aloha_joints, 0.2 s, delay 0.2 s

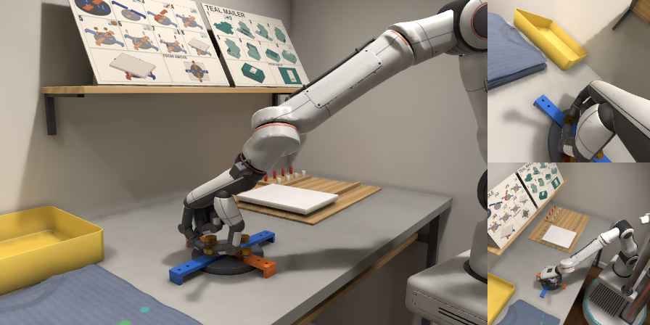R joints -61 17 106 -51 37 58, 414 524 27, 0 0 -100, 90 43 0, 9, tips 25 45 153, 25 86 156, 9 64 89, -14 61 80, -31 59 72. Torso joints 368. Base. Camera -263 913 358, 81 -56 -18, -57 -82 0
[-1.071, 0.304, 1.853, -0.888, 0.642, 1.005, 0.07, 0.025, 0.045, 0.153, 0.025, 0.086, 0.156, 0.009, 0.064, 0.089, -0.014, 0.061, 0.080, -0.031, 0.059, 0.072, 0.368, 0.000, 0.000, 0.000]

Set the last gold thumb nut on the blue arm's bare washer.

[-1.071, 0.305, 1.853, -0.887, 0.642, 1.005, 0.08, 0.011, 0.044, 0.153, 0.038, 0.086, 0.156, 0.009, 0.063, 0.095, -0.014, 0.060, 0.084, -0.030, 0.058, 0.077, 0.368, 0.000, 0.000, 0.000]
